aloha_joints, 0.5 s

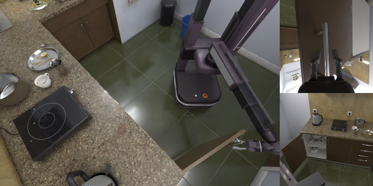R joints -11 129 134 -61 -108 100, 753 -25 217, -13 -88 -46, 99 -15 0, 28. Torso joints 274. Camera 873 -586 1171, -46 -5 -89, -3 100 -4
[-0.198, 0.129, 0.134, -1.062, -1.877, 1.738, 0.40, 0.274]

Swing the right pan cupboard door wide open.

[-0.291, 0.115, 0.120, -1.058, -1.898, 1.750, 0.40, 0.274]
